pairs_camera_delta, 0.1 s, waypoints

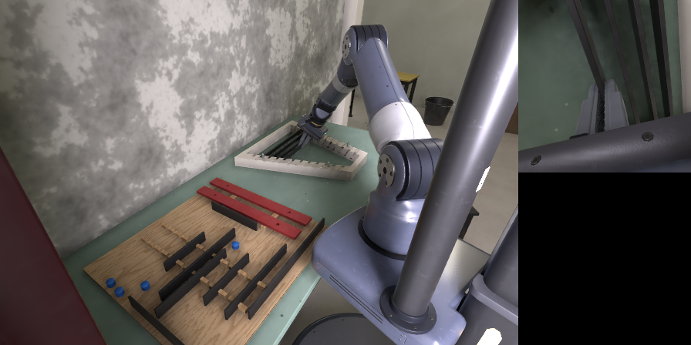R 182 -119 1255, -31 63 71, -75 -62 23, 5. Base. Camera 615, -3 -85 -53

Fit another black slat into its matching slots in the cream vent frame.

position x=-5 y=+11 z=+12 rotation rx=-1.0 ry=-0.5 rz=+0.4 grip=-5 | base forward=+0 left=+1 turn_left=+0.0
